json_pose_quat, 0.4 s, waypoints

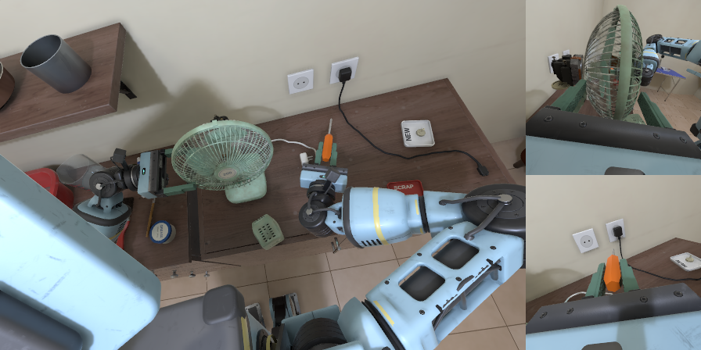R 459 -420 193, 88 -46 -14, -46 -89 1, 25. L 481 -63 281, -13 -99 -7, -99 13 0, 92. Base. Camera 170 -266 786, 42 6 -91, -26 -95 -18
{"right": {"position": [0.459, -0.420, 0.193], "rotation": [0.161, 0.733, -0.175, 0.637], "gripper": 0.025}, "left": {"position": [0.481, -0.063, 0.281], "rotation": [0.512, 0.481, -0.550, 0.451], "gripper": 0.092}, "base": [0.000, 0.000, 0.000]}

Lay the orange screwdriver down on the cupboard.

{"right": {"position": [0.352, -0.359, 0.095], "rotation": [0.033, 0.710, -0.013, 0.703], "gripper": 0.000}, "left": {"position": [0.480, -0.063, 0.281]}}
